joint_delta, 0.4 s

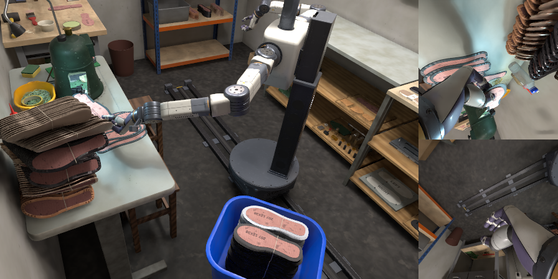R joints 86 106 -87 117 -106 58 30, 460 -566 885, 92 -23 -31, -30 7 -95, 21, tips 15 29 124, 21 64 125, 3 65 125, -12 65 122, -28 67 109. L joints 98 96 -108 66 -49 28 -48, 522 787 905, 98 14 12, -11 -6 99, 0, tips 16 -36 125, 22 -50 126, 4 -51 123, -12 -51 121, -28 -49 109. Torso joints 543. Base. Camera -265 1539 1706, 30 -70 -65, -89 -45 6

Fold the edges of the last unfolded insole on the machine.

R500500500500500500500501t500500500i500500500m500499500r500500500l500500500 L515456463384658587323501t501487496i498509497m500500500r500500500l500499500 B500500500
